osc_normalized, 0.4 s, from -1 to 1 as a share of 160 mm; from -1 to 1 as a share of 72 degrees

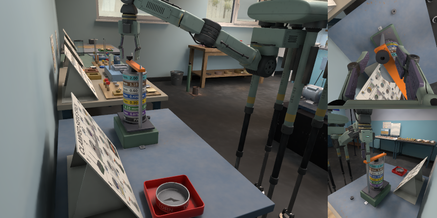R 858 -158 366, 0 0 -100, -87 50 0, 56. Base. Camera 1114 874 525, -36 -86 -37, -93 37 5

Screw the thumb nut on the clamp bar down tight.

[0.001, 0.001, 0.002, 0.001, 0.002, 0.666, 0.59, 0.000, 0.000, 0.000]
